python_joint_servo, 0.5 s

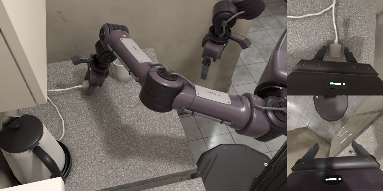R joints 146 11 -100 116 -63 49 -158, 305 37 158, 0 0 -100, 0 100 0, 110. L joints 110 28 -117 67 -69 -1 -8, 695 265 38, 40 19 -90, 65 -75 14, 61. Torso joints 611. Camera 129 758 865, 34 -53 -78, -85 -53 0
right.servo_j([2.550, 0.190, -1.745, 2.019, -1.092, 0.860, -2.752])
right.gripper.move(0.110)
left.servo_j([1.927, 0.493, -2.047, 1.176, -1.199, -0.009, -0.139])
left.gripper.move(0.061)
torso.move(0.611)

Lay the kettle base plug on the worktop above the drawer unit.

right.servo_j([2.548, 0.189, -1.746, 2.019, -1.091, 0.859, -2.751])
left.servo_j([1.913, 0.492, -2.050, 1.169, -1.181, -0.012, -0.150])
left.gripper.move(0.021)
